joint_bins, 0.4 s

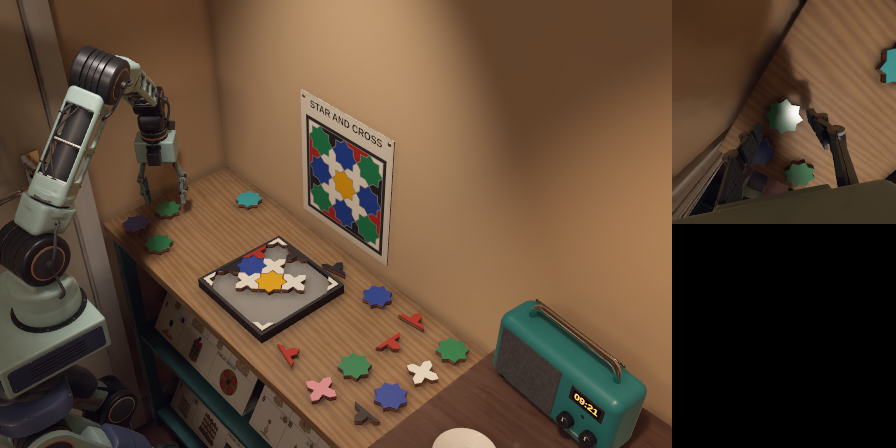R joints -9 35 30 103 -23 47 0, 454 256 53, 1 0 -100, 76 -65 1, 77. Torso joints 313. Base. Camera -299 -1237 1241, 52 58 -62, 75 -67 0

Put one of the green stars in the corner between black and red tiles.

125 134 124 131 124 120 131 143 128 128 128 128
